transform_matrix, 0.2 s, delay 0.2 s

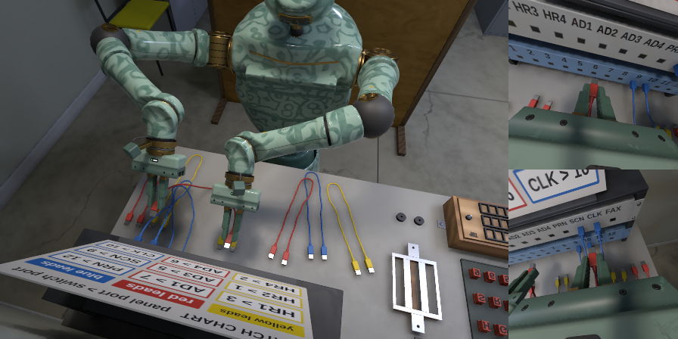R 628 -245 187, 69 0 -72, -2 -100 -2, 14. L 647 -64 126, 77 -1 -64, -1 -100 -1, 14. Base. Camera 901 68 805, -55 -14 -82, -22 97 -2
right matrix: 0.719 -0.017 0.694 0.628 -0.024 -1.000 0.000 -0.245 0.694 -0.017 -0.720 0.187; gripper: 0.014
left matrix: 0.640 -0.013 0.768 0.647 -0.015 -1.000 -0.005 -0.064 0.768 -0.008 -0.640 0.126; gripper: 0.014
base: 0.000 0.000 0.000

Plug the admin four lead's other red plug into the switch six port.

right matrix: 0.713 -0.006 0.701 0.632 -0.016 -1.000 0.007 -0.247 0.701 -0.016 -0.713 0.187; gripper: 0.000
left matrix: 0.638 -0.017 0.770 0.680 -0.014 -1.000 -0.011 -0.064 0.770 -0.004 -0.638 0.064; gripper: 0.000
